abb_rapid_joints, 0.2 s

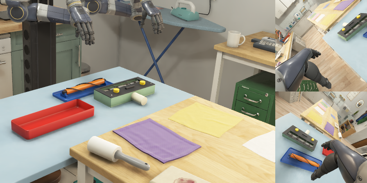R joints -55 88 51 95 -69 -99 -31, 521 -109 244, 0 0 -100, 100 0 0, 96, tips 15 -12 123, 21 106 124, 4 106 125, -13 107 122, -28 104 102. L joints 74 83 -50 108 76 -98 26, 444 336 220, 0 0 -100, -100 0 0, 96, tips 15 12 123, 21 -106 124, 4 -106 125, -13 -107 122, -28 -104 102. Torso joints 526. Base. Camera 2062 -1118 768, -70 61 -38, 63 77 7
T_ROB_R: MoveAbsJ [-54.5,88.1,50.9,95.2,-68.5,-98.6,-30.8], vmax, fine, tool0;
T_ROB_R: g_MoveTo 96.0;
T_ROB_R: Set_thumb [14.9,-12.0,123.1];
T_ROB_R: Set_index [21.1,105.6,124.2];
T_ROB_R: Set_middle [3.9,106.3,125.3];
T_ROB_R: Set_ring [-12.6,106.7,121.6];
T_ROB_R: Set_little [-28.1,104.3,102.2];
T_ROB_L: MoveAbsJ [73.6,83.2,-50.2,108.2,76.5,-97.6,26.1], vmax, fine, tool0;
T_ROB_L: g_MoveTo 96.0;
T_ROB_L: Set_thumb [15.1,12.0,123.1];
T_ROB_L: Set_index [21.1,-105.7,124.2];
T_ROB_L: Set_middle [4.0,-106.2,125.3];
T_ROB_L: Set_ring [-12.5,-106.9,121.5];
T_ROB_L: Set_little [-28.1,-104.4,102.2];
Set_torso [525.6];
Set_base [0.0,0.0,0.0];

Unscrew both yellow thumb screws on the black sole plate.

T_ROB_R: MoveAbsJ [-54.6,88.1,50.9,95.3,-68.5,-98.6,-30.8], vmax, fine, tool0;
Set_base [4.5,-22.5,1.9];
